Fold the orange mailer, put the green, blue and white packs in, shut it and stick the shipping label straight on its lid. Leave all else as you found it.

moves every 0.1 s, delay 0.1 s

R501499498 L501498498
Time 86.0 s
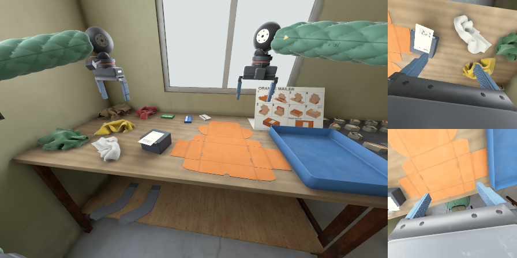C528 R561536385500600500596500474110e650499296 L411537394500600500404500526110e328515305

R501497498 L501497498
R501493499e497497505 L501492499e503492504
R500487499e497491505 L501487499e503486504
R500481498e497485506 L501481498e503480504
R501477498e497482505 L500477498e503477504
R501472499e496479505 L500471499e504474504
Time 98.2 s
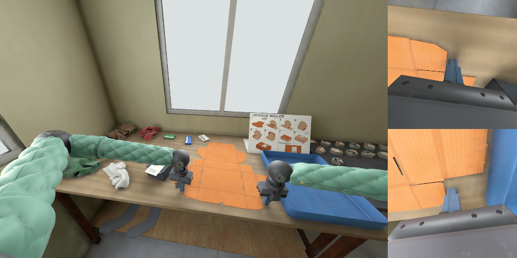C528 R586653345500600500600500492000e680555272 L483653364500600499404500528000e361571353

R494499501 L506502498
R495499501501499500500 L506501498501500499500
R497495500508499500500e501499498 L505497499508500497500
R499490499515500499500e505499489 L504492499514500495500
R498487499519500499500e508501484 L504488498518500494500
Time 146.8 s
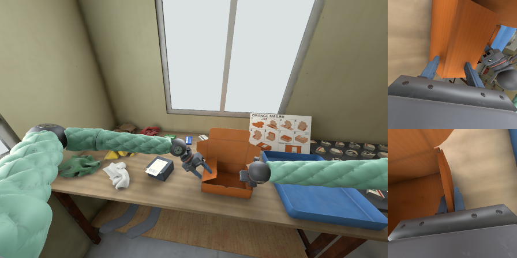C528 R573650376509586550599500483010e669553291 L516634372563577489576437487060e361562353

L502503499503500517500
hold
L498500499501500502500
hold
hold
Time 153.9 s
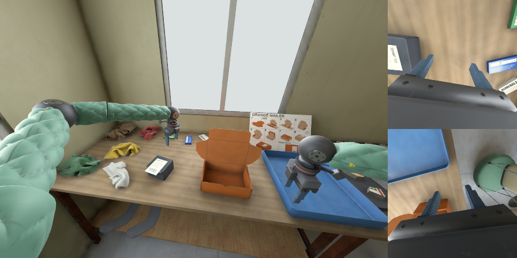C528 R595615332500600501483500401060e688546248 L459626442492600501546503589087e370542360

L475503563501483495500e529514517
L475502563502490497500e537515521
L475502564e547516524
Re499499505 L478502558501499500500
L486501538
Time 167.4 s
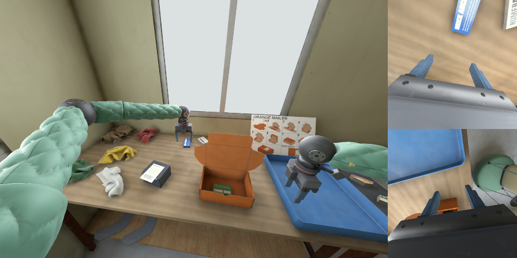C528 R595615332500600500483500401060e688546247 L482627446500600499600500497087e385544367

L507502560e557517521
L505500540e542515514
Le522510507
hold
hold
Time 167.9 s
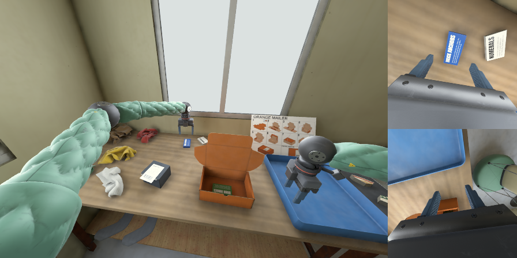C528 R595616331499600500483500401060e688546247 L483628469500600499600500496087e402548373

hold
hold
L501501500
L501500500
hold
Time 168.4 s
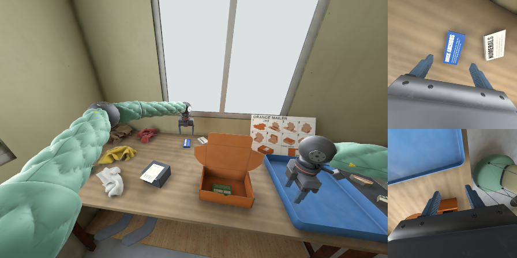C528 R595615332499600500483500401060e688546247 L484628470500600500600500497087e403548374

hold
hold
hold
L499513500500500500487
L499527500e515519505
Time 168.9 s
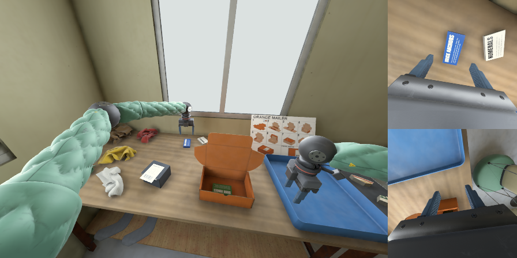C528 R595615332500600500483500401060e688546247 L484628470500600500600500497087e403548374

L499536500500499500500e516523505
L499533500e515521504
L499527499e513520503
L499522499e514516503
L499520499
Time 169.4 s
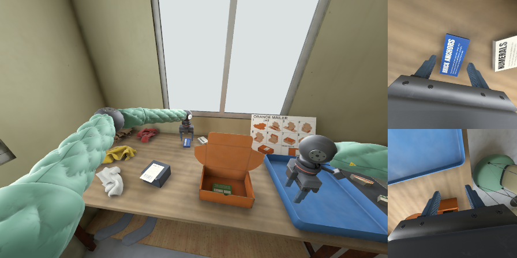C528 R595615332499600500483500401060e688546247 L484643470500600500600500497074e405555375

L499517499
L498513499
hold
hold
hold
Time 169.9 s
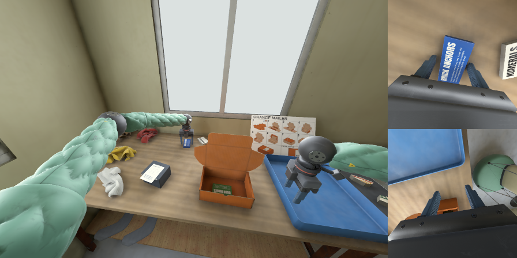C528 R595616331500600500483500401060e688546247 L484652470500600500600500497074e407560375

hold
hold
L499498499
L498497498
hold
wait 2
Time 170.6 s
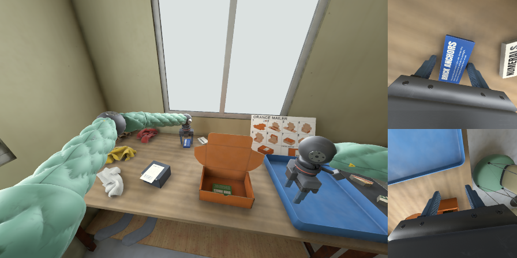C528 R595615332499600500483500401060e688546247 L484651470500600500600500497074e406559375

L499499499500500500477
hold
hold
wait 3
L499494500500500499496
L499472500
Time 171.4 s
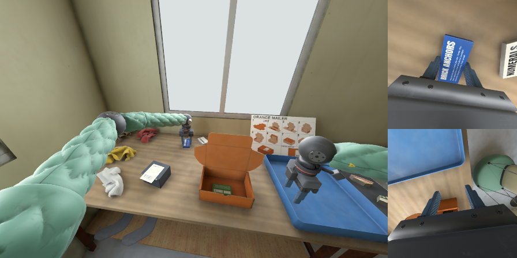C528 R595616332499600500483500401060e688546247 L484652470500600500600500497054e406559375

Re499501505 L499447498e502480501
L499433489e494471498
L499437477500498500500e487473495
L498453460500491500500e478478492
L497473445499483500500e472484489
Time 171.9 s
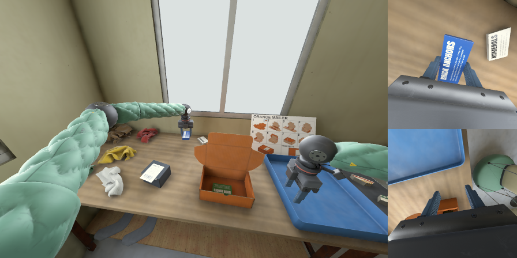C528 R595615331499600500483500401060e688545247 L483628466500600501600500498054e399547373

L496489435499477500500e467490486
L497496432499474500500e469494486
L498499432499474500500e475496488
L498498431499474500500e475496487
L497499432499475500500e476499487
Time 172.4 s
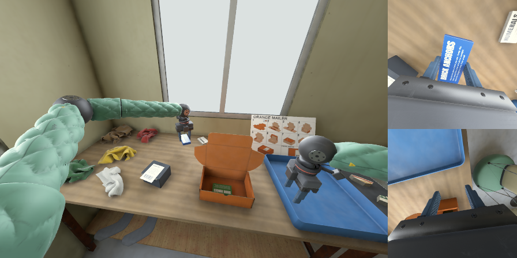C528 R595615332500600500483500401060e689545247 L483621439500600501595500532054e380539364

L497499432499474500500e479500488
L498499430499474500500e480500488
L498498431499474500500e483498489
L498499431499474500500e485499490
L499499430499473500500e486499491
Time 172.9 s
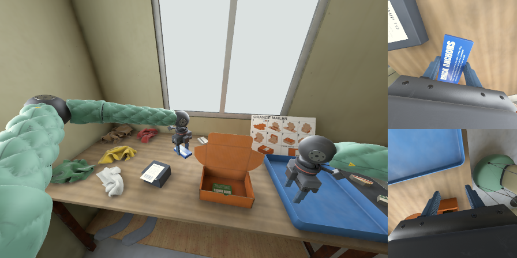C528 R595615332500600500483500401060e689545248 L482621401500600501569500573054e367537356

L504499433499475500500e496500497
L513498436499475500500e506498504
L532497447500476500500e528496518
L549496462500479500500e547493529
L563496476499487500500e563493536
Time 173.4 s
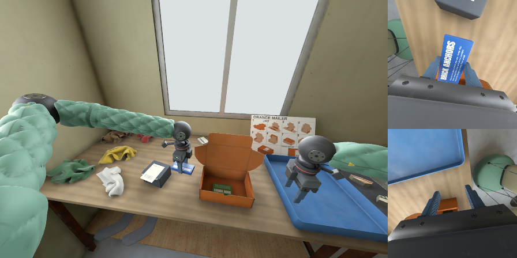C528 R596615332500600500483500401060e689546248 L487620370500600501530499595054e366535356

L566496485e569494534
L567496489500499499500e570497531
L566499490e571500527
L561510492e569507523
L552525495
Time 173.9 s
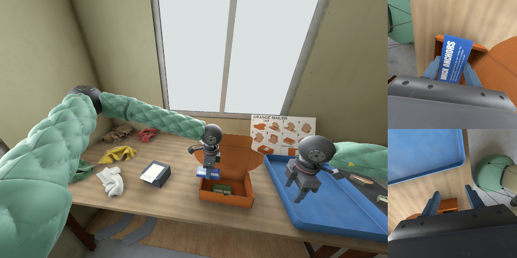C528 R595615332499600500483500401060e688545248 L520619361500600500518500598054e398531371

L532543500
L513554503e524535510
L501547503e513530506
L498528501e508519503
L498517500
